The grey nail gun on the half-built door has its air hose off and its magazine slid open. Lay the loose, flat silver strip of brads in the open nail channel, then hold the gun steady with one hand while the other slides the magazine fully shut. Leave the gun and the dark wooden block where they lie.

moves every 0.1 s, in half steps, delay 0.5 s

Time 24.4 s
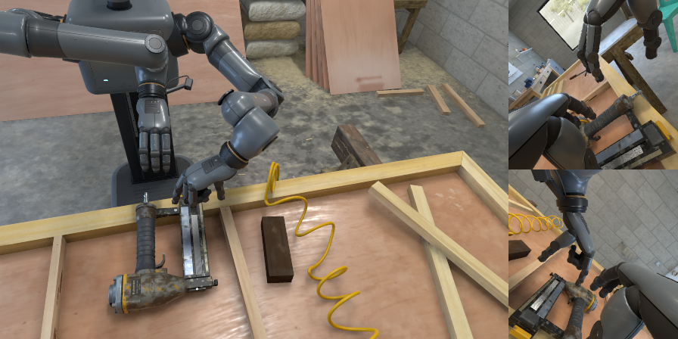C547 R456640388499594466520467408080t516498623i528595624m506595624r483595621e369578404 L481651366492599491592511536061t516507624i528401625m506457575r487460566e520640456

hold
hold
hold
hold
hold
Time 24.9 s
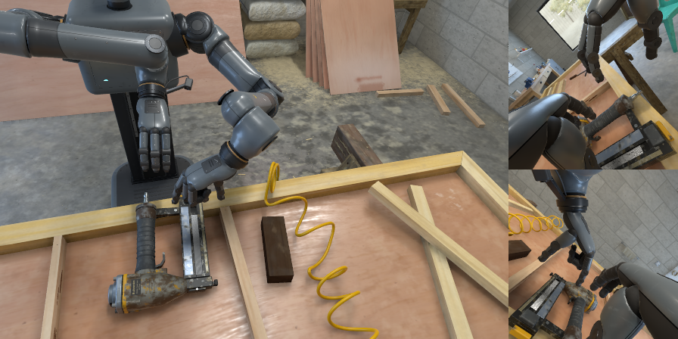C547 R456640388499594466520467408080t516498623i528595624m506595624r483595621e369578404 L481650366492599491592511536061t516507624i528401625m506457575r487460566e520640456

hold
hold
hold
hold
hold
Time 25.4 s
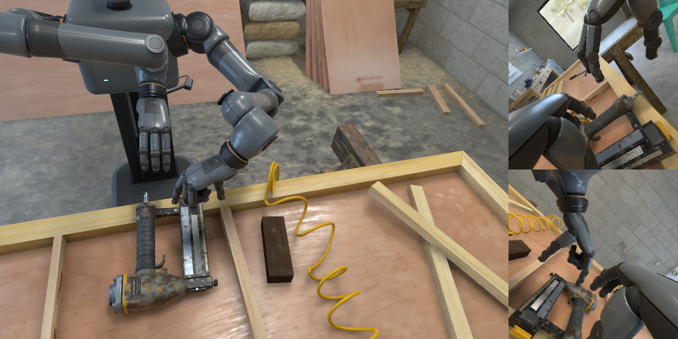C547 R456640388499594466520467408080t516498623i528595624m506595624r483595621e369578404 L481650366492599491592511536061t516507624i528401625m506457575r487460566e520640456

done
